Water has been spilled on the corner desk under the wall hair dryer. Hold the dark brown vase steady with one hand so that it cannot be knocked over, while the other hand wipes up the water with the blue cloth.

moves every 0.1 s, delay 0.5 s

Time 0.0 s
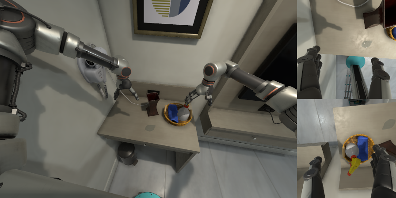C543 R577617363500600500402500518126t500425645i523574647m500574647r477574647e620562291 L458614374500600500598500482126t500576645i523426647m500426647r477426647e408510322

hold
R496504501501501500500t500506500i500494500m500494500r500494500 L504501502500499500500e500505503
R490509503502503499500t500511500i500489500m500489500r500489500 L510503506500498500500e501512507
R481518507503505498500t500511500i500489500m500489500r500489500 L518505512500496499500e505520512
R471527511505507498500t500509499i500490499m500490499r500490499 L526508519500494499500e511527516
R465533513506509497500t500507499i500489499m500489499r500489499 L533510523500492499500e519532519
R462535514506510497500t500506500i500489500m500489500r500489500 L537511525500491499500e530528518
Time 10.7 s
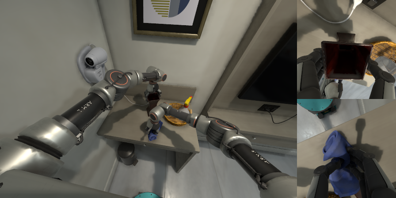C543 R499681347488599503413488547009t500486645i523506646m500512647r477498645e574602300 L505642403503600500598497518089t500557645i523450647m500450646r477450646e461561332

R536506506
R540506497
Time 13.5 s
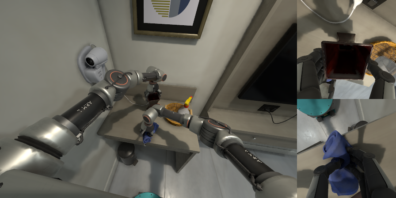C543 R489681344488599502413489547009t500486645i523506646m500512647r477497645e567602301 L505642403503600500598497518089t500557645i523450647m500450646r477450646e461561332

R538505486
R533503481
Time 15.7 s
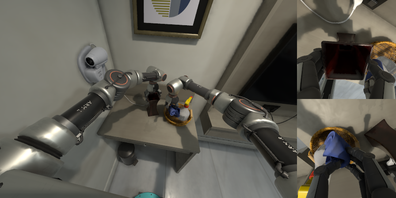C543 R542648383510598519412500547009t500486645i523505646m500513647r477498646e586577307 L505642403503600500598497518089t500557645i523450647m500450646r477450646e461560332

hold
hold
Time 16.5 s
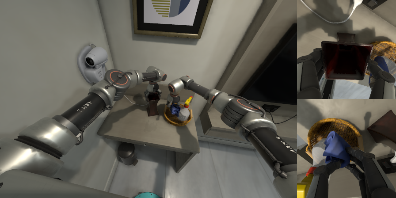C543 R545649387512597521412501547009t500486645i523505646m500513647r477498646e584578307 L505642403503600500598497518089t500557645i523450647m500450646r477450646e461560332

hold
hold
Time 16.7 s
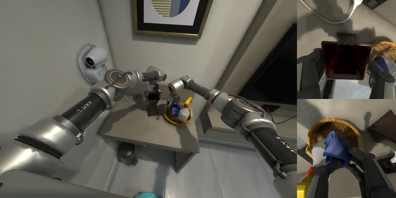C543 R545649387512597521412501547009t500486645i523505646m500513647r477498646e584578307 L505642403503600500598497518089t500557645i523450647m500450646r477450646e461560332

hold
hold
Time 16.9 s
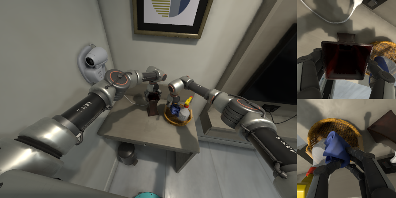C543 R545649387512597521412501547009t500486645i523505646m500513647r477498646e584578307 L505642403503600500598497518089t500557645i523450647m500450646r477450646e461560332

hold
hold
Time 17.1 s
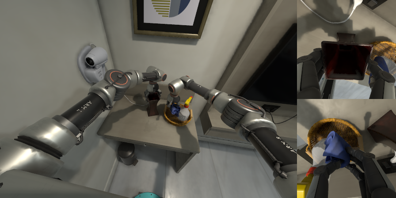C543 R545649387512597521412501547009t500486645i523505646m500513647r477498646e584578307 L505642403503600500598497518089t500557645i523450647m500450646r477450646e461560332

hold
R501508499
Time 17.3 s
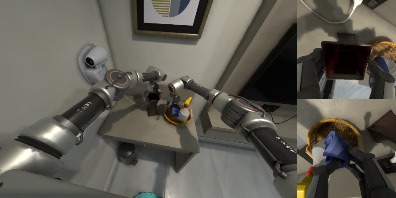C543 R545649387512597521412501547009t500486645i523505646m500513647r477498646e584578307 L505642403503600500598497518089t500557645i523450647m500450646r477450646e461560332

R503516498
R505525496
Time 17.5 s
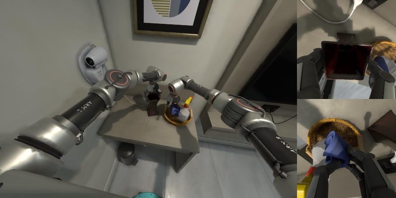C543 R545649387512597521412501547009t500486645i523505646m500513647r477498646e584578307 L505642403503600500598497518089t500557645i523450647m500450646r477450646e461560332

R507530495
R507532494
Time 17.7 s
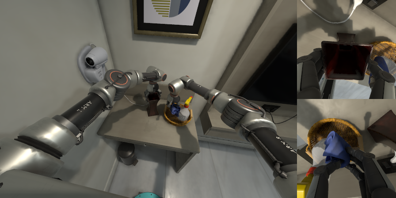C543 R545649387512597521412501547009t500486645i523505646m500513647r477498646e584578307 L505642403503600500598497518089t500557645i523450647m500450646r477450646e461560332

R507530494
R505527493
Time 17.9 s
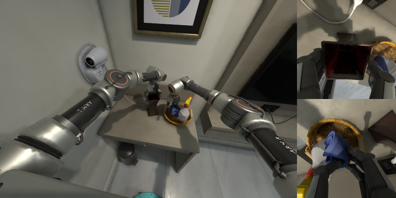C543 R545651387512597521412501547009t500486645i523505646m500513647r477498646e584578307 L505642403503600500598497518089t500557645i523450646m500450646r477450646e461560332

R504523494
R504520494
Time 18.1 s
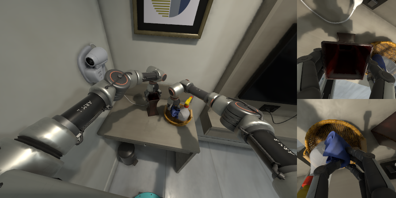C543 R547657386512597521412501547009t500486645i523505646m500513647r477498646e585581306 L505642403503600500598497518089t500557645i523450647m500450646r477450646e461560332

R504516495
R503509497
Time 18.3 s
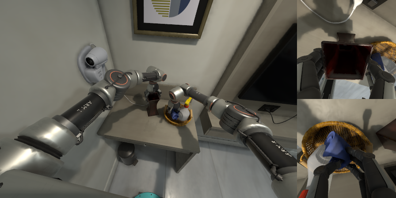C543 R548664384512597521412501547009t500486645i523505646m500513647r477498646e585584305 L505642403503600500598497518089t500557645i523450647m500450646r477450646e461560332

R501503500
hold
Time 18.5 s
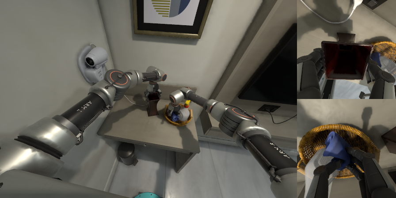C543 R549670383512597521412501547009t500486645i523505646m500513647r477498646e585587304 L505642403503600500598497518089t500557645i523450647m500450646r477450646e461560332

hold
R501502500 Lt500492501i500504500m500504500r500504500
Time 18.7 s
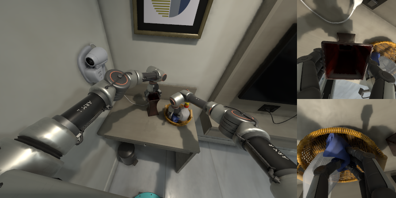C543 R550674382512597521412501547009t500486645i523505646m500513647r477498646e585590303 L505642403503600500598497518089t500557645i523450647m500450646r477450646e461560332

Rt500506496i500502499m500498498r500505500 Lt500497500i500501500m500501500r500501500
Rt500487500i500520501m500514500r500521502 Lt500501500i500499500m500499500r500499500
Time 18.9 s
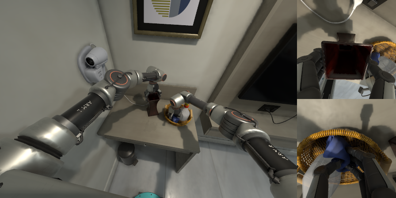C543 R550675381512597521412501547009t500486645i523505646m500513647r477498646e586591303 L505642403503600500598497518089t500557645i523450647m500450646r477450646e461560332

Rt500474500i500526501m500520500r500534502 Lt500501500i500499500m500499500r500499500
Rt500471500i500531500m500524499r500540500 Lt500502500i500498500m500498500r500498500
